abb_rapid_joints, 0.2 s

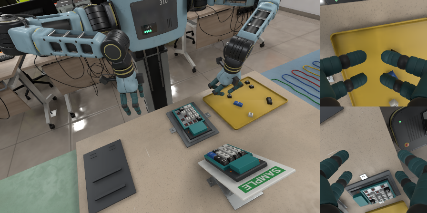R joints 117 64 -117 130 -82 81 88, 368 -215 135, 0 0 -100, -90 43 0, 70, tips 19 -43 131, 19 43 131, -19 43 131, -19 -43 131. L joints 90 43 -104 107 -87 81 146, 408 153 45, -16 1 -99, 11 99 -1, 17, tips 19 16 109, 19 -16 109, -19 -17 109, -19 17 109. Torso joints 699. Base. Camera 817 -248 543, -67 18 -72, 39 91 -13
T_ROB_R: MoveAbsJ [117.1,63.6,-117.1,130.0,-82.4,80.6,88.3], vmax, fine, tool0;
T_ROB_R: g_MoveTo 69.9;
T_ROB_R: Set_thumb [18.7,-43.3,131.2];
T_ROB_R: Set_index [18.6,42.7,131.4];
T_ROB_R: Set_middle [-18.6,43.1,131.1];
T_ROB_R: Set_ring [-18.6,-43.4,130.9];
T_ROB_L: MoveAbsJ [89.5,43.4,-104.3,107.0,-86.5,80.8,146.4], vmax, fine, tool0;
T_ROB_L: g_MoveTo 16.6;
T_ROB_L: Set_thumb [18.6,16.5,109.2];
T_ROB_L: Set_index [18.6,-16.3,109.1];
T_ROB_L: Set_middle [-18.6,-16.6,109.1];
T_ROB_L: Set_ring [-18.6,16.5,109.1];
Set_torso [699.2];
Set_base [0.0,0.0,0.0];

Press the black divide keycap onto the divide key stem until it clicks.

T_ROB_R: MoveAbsJ [117.1,63.5,-117.1,130.0,-82.5,80.6,88.4], vmax, fine, tool0;
T_ROB_R: Set_thumb [18.7,-43.9,130.5];
T_ROB_R: Set_index [18.6,43.2,131.1];
T_ROB_R: Set_middle [-18.6,42.8,131.2];
T_ROB_R: Set_ring [-18.6,-43.3,130.9];
T_ROB_L: MoveAbsJ [90.4,56.7,-106.0,113.8,-88.7,82.2,137.7], vmax, fine, tool0;
T_ROB_L: g_MoveTo 16.9;
T_ROB_L: Set_thumb [18.6,16.6,109.4];
T_ROB_L: Set_index [18.6,-17.0,109.2];
T_ROB_L: Set_middle [-18.6,-17.1,109.2];
T_ROB_L: Set_ring [-18.6,17.0,109.1];
